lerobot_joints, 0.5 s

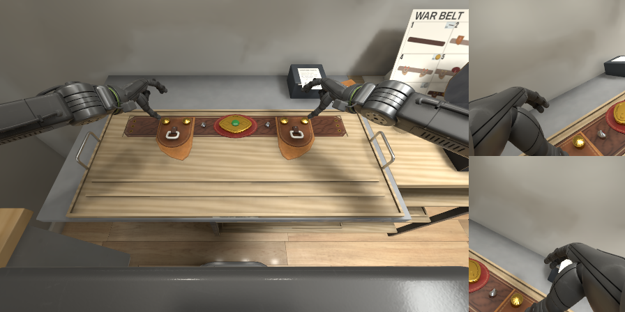R joints 66 69 -79 113 45 -30 66, 557 -211 140, 24 43 -87, 95 6 29, 70, tips 13 -2 105, 20 80 106, 5 80 106, -8 34 56, -18 33 50. L joints 86 69 -104 114 37 -25 80, 555 209 140, 24 -43 -87, -95 7 -29, 70, tips 13 2 104, 20 -81 105, 5 -80 105, -8 -34 55, -18 -33 50. Torso joints 796. Base. Head 0 58. Camera 122 0 552, 53 0 -85, 0 -100 0
{"right_j1.pos": 66.2, "right_j2.pos": 68.7, "right_j3.pos": -79.4, "right_j4.pos": 113.4, "right_j5.pos": 44.6, "right_j6.pos": -29.5, "right_j7.pos": 66.5, "right_grip.pos": 86, "right_thumb_x.pos": 12.7, "right_thumb_y.pos": -1.9, "right_thumb_z.pos": 104.6, "right_index_x.pos": 20.3, "right_index_y.pos": 80.4, "right_index_z.pos": 105.8, "right_middle_x.pos": 5.4, "right_middle_y.pos": 80.3, "right_middle_z.pos": 105.6, "right_ring_x.pos": -8.4, "right_ring_y.pos": 33.6, "right_ring_z.pos": 55.7, "right_little_x.pos": -17.7, "right_little_y.pos": 32.8, "right_little_z.pos": 50.0, "left_j1.pos": 86.3, "left_j2.pos": 68.6, "left_j3.pos": -103.5, "left_j4.pos": 113.9, "left_j5.pos": 37.2, "left_j6.pos": -24.6, "left_j7.pos": 79.6, "left_grip.pos": 87, "left_thumb_x.pos": 12.8, "left_thumb_y.pos": 2.1, "left_thumb_z.pos": 104.3, "left_index_x.pos": 19.6, "left_index_y.pos": -80.7, "left_index_z.pos": 105.3, "left_middle_x.pos": 5.1, "left_middle_y.pos": -80.3, "left_middle_z.pos": 105.3, "left_ring_x.pos": -8.4, "left_ring_y.pos": -33.8, "left_ring_z.pos": 55.4, "left_little_x.pos": -17.9, "left_little_y.pos": -32.8, "left_little_z.pos": 50.1, "t1.pos": 796.3, "forward.pos": 0.0, "left.pos": 0.0, "turn_left.pos": 0.0, "pan.pos": -0.1, "tilt.pos": 57.9}

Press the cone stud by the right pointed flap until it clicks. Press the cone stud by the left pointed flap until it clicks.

{"right_j1.pos": 64.3, "right_j2.pos": 70.3, "right_j3.pos": -77.7, "right_j4.pos": 114.5, "right_j5.pos": 42.0, "right_j6.pos": -28.6, "right_j7.pos": 70.9, "right_grip.pos": 86, "right_thumb_x.pos": 12.8, "right_thumb_y.pos": -1.8, "right_thumb_z.pos": 104.6, "right_index_x.pos": 20.3, "right_index_y.pos": 80.4, "right_index_z.pos": 105.8, "right_middle_x.pos": 5.4, "right_middle_y.pos": 80.5, "right_middle_z.pos": 105.6, "right_ring_x.pos": -8.4, "right_ring_y.pos": 33.7, "right_ring_z.pos": 55.9, "right_little_x.pos": -17.5, "right_little_y.pos": 32.7, "right_little_z.pos": 50.1, "left_j1.pos": 84.3, "left_j2.pos": 70.4, "left_j3.pos": -101.4, "left_j4.pos": 114.6, "left_j5.pos": 34.7, "left_j6.pos": -24.0, "left_j7.pos": 83.3, "left_grip.pos": 87, "left_thumb_x.pos": 12.9, "left_thumb_y.pos": 2.0, "left_thumb_z.pos": 104.3, "left_index_x.pos": 19.4, "left_index_y.pos": -80.7, "left_index_z.pos": 105.4, "left_middle_x.pos": 5.1, "left_middle_y.pos": -81.2, "left_middle_z.pos": 105.3, "left_ring_x.pos": -8.4, "left_ring_y.pos": -33.8, "left_ring_z.pos": 55.4, "left_little_x.pos": -17.7, "left_little_y.pos": -32.8, "left_little_z.pos": 50.2, "t1.pos": 796.3, "forward.pos": -0.1, "left.pos": 0.0, "turn_left.pos": 0.0, "pan.pos": -0.1, "tilt.pos": 57.9}
